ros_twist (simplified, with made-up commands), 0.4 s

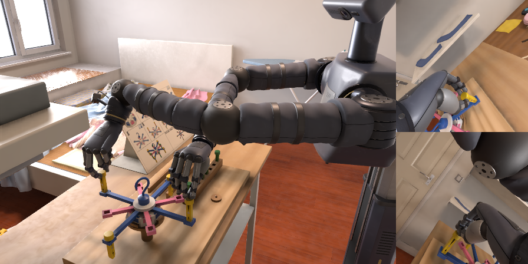R 458 331 1057, 11 61 -79, 14 77 62, 0, tips 13 41 123, 22 48 125, 4 50 125, -12 51 122, -27 53 109. L 723 257 1045, -2 1 -100, -38 -93 0, 14, tips 15 -32 125, 24 -61 125, 6 -61 126, -10 -43 56, -22 -42 51. Base. Camera 328 914 1486, 17 -89 -41, -98 -19 0

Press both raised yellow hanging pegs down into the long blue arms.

right_twist: {linear: {x: 0.000, y: 0.000, z: -0.002}, angular: {x: 0.00, y: 0.00, z: 0.00}}
right_gripper: {position: 0.000}
right_thumb: {thumb_x: -0.001, thumb_y: -0.003, thumb_z: -0.001}
right_index: {index_x: 0.000, index_y: 0.000, index_z: 0.000}
right_middle: {middle_x: 0.000, middle_y: 0.000, middle_z: 0.000}
right_ring: {ring_x: 0.000, ring_y: 0.000, ring_z: 0.000}
right_little: {little_x: 0.000, little_y: 0.000, little_z: 0.000}
left_twist: {linear: {x: -0.003, y: -0.003, z: -0.004}, angular: {x: 0.01, y: -0.03, z: 0.00}}
left_gripper: {position: 0.000}
left_thumb: {thumb_x: 0.002, thumb_y: -0.008, thumb_z: -0.003}
left_index: {index_x: 0.000, index_y: 0.003, index_z: -0.002}
left_middle: {middle_x: 0.000, middle_y: 0.003, middle_z: 0.000}
left_ring: {ring_x: 0.000, ring_y: 0.000, ring_z: 0.000}
left_little: {little_x: 0.000, little_y: 0.000, little_z: 0.000}
cmd_vel: {linear: {x: 0.000, y: 0.000}, angular: {z: 0.000}}
